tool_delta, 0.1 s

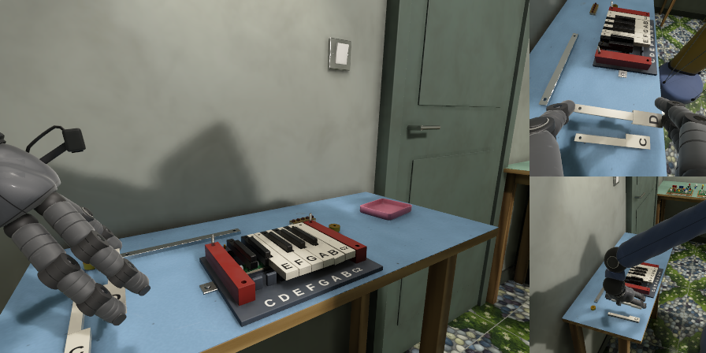R -195 174 317, 50 81 29, 55 -3 -84, 138, tips 0 -83 177, 15 71 179, -15 84 177. Base. Camera 1047, 0 20 98, 100 1 0

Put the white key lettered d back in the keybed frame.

R519501493500501500485t500508502i500500500m500487503
